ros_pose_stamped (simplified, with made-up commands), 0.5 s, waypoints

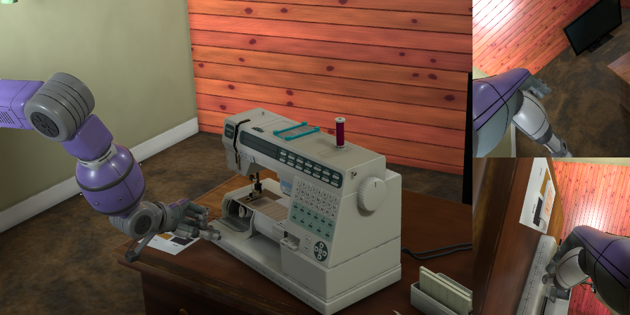R 390 -560 44, 60 -62 -50, 72 69 0, 0, tips 15 37 125, 16 57 126, 6 43 74, -10 40 66. L 420 -16 528, 0 0 -100, -100 0 0, 96, tips 15 12 123, 21 -106 124, 4 -106 125, -13 -107 122. Camera -718 -1567 851, 71 59 -39, 62 -78 -7
right_pose: {position: {x: 0.3901, y: -0.5599, z: 0.0435}, orientation: {x: 0.340, y: 0.798, z: -0.195, w: 0.459}}
right_gripper: {position: 0.0000}
right_thumb: {thumb_x: 0.0149, thumb_y: 0.0374, thumb_z: 0.1246}
right_index: {index_x: 0.0162, index_y: 0.0565, index_z: 0.1258}
right_middle: {middle_x: 0.0061, middle_y: 0.0434, middle_z: 0.0740}
right_ring: {ring_x: -0.0101, ring_y: 0.0405, ring_z: 0.0660}
left_pose: {position: {x: 0.4200, y: -0.0159, z: 0.5281}, orientation: {x: 0.707, y: -0.707, z: 0.000, w: 0.000}}
left_gripper: {position: 0.0960}
left_thumb: {thumb_x: 0.0150, thumb_y: 0.0120, thumb_z: 0.1231}
left_index: {index_x: 0.0211, index_y: -0.1057, index_z: 0.1242}
left_middle: {middle_x: 0.0040, middle_y: -0.1062, middle_z: 0.1253}
left_ring: {ring_x: -0.0125, ring_y: -0.1069, ring_z: 0.1215}

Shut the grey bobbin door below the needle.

right_pose: {position: {x: 0.4088, y: -0.5648, z: 0.0597}, orientation: {x: 0.340, y: 0.798, z: -0.195, w: 0.459}}
right_thumb: {thumb_x: 0.0179, thumb_y: 0.0691, thumb_z: 0.1118}
right_index: {index_x: 0.0214, index_y: 0.0252, index_z: 0.1119}
right_middle: {middle_x: 0.0060, middle_y: 0.0434, middle_z: 0.0710}
right_ring: {ring_x: -0.0101, ring_y: 0.0405, ring_z: 0.0630}
left_pose: {position: {x: 0.4199, y: -0.0159, z: 0.5281}, orientation: {x: 0.707, y: -0.707, z: 0.000, w: 0.000}}
